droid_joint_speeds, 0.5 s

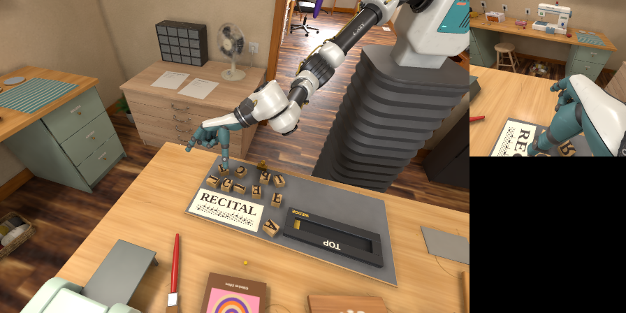R joints 27 38 61 -12 -68 107, 499 -683 138, 46 -23 -86, -29 -95 10, 72, tips 15 -12 123, 15 105 124, 6 44 75, -10 40 66, -21 39 60. Torso joints 458. Base. Camera 908 -552 559, -70 -9 -70, -15 99 2

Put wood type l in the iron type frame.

[0.00, 0.00, 0.02, 0.02, -0.04, 0.04, 0.25, 0.000, 0.000, 0.000, 0.000, 0.000, 0.000, 0.000, 0.000, 0.000, 0.000, 0.000, 0.000, 0.000, 0.000, 0.000, 0.000, 0.000, 0.000, 0.000]
